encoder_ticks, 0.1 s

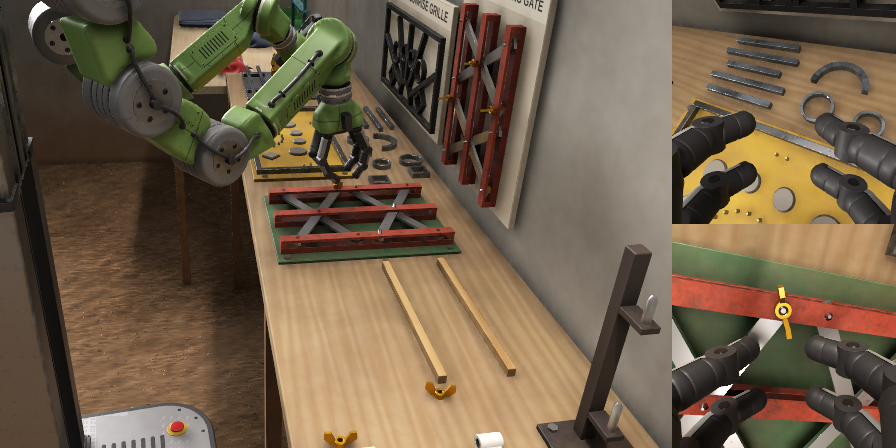R joints -32 16 20 86 112 153 139, 500 45 936, 13 2 -99, 98 12 13, 27, tips 18 -22 147, 18 21 146, -18 22 146, -18 -20 146. L joints 10 -28 55 99 131 96 -122, 532 363 1040, 62 45 -64, 32 -89 -31, 36, tips 18 26 147, 18 -26 147, -18 -26 147, -18 26 146. Torso joints 747. Base. Camera 131 -1098 1447, 27 84 -46, 96 -28 5
1689,2226,2277,3028,3328,3789,3627,27,18,-22,147,18,21,146,-18,22,146,-18,-20,146,2160,1734,2672,3177,3539,3139,660,36,18,26,147,18,-26,147,-18,-26,147,-18,26,146,747,0,0,2048

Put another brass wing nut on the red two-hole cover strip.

1723,2102,2286,3208,3365,3676,3593,29,18,-22,147,18,22,147,-18,22,147,-18,-21,146,2160,1735,2672,3176,3539,3139,660,36,18,26,147,18,-26,147,-18,-26,147,-18,26,147,747,0,0,2048
